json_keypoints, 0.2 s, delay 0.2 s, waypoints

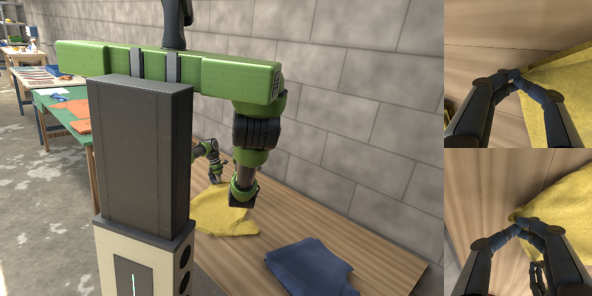R 690 -70 93, 17 -1 -98, -96 21 -17, 0, tips 0 -4 141, 12 5 144, -12 4 144. L 693 113 35, 33 14 -93, -46 -84 -29, 0, tips 0 1 140, 12 -4 144, -12 -1 144. Base. Camera -633 -384 850, 87 31 -39, 36 -93 7
{"right": {"points": [669.0, -68.9, 211.1, 699.5, -72.2, 94.7, 680.2, -68.1, 91.2], "thumb": [0.0, -3.6, 141.4], "index": [11.5, 5.2, 143.6], "middle": [-11.5, 4.3, 143.9]}, "left": {"points": [654.0, 95.5, 147.3, 688.6, 104.4, 32.3, 697.7, 121.2, 38.1], "thumb": [0.0, 0.7, 140.2], "index": [11.5, -4.2, 144.4], "middle": [-11.5, -0.9, 143.7]}, "base": [0.0, 0.0, 0.000]}

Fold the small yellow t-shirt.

{"right": {"points": [672.7, -86.3, 202.4, 700.0, -96.2, 85.5, 680.7, -92.2, 82.4], "thumb": [0.0, 14.4, 130.1], "index": [11.5, -9.1, 136.5], "middle": [-11.5, -10.4, 136.0]}, "left": {"points": [657.6, 74.1, 137.8, 689.8, 82.8, 22.1, 699.4, 99.4, 27.7], "thumb": [0.0, -16.0, 130.1], "index": [11.5, 12.6, 135.3], "middle": [-11.5, 12.4, 135.9]}, "base": [0.2, 0.1, 0.000]}
